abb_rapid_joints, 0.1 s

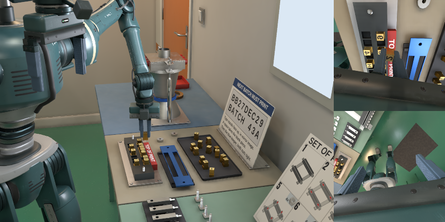R joints 151 41 -119 102 -45 97 -128, 369 -191 520, 0 0 -100, 0 -100 0, 110. L joints 16 109 -74 129 -117 36 155, 179 443 88, 1 1 -100, 89 46 1, 15. Torso joints 490. Base. Camera 887 -752 749, -42 82 -38, 89 46 0
T_ROB_R: MoveAbsJ [151.1,40.6,-118.8,102.0,-44.7,97.1,-127.7], vmax, fine, tool0;
T_ROB_R: g_MoveTo 110.0;
T_ROB_L: MoveAbsJ [16.4,108.5,-73.6,128.6,-116.8,35.8,154.9], vmax, fine, tool0;
T_ROB_L: g_MoveTo 15.0;
Set_torso [490.4];
Set_base [0.0,0.0,0.0];

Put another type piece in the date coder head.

T_ROB_L: MoveAbsJ [17.9,109.0,-78.2,130.4,-121.7,34.9,170.3], vmax, fine, tool0;
T_ROB_L: g_MoveTo 0.0;
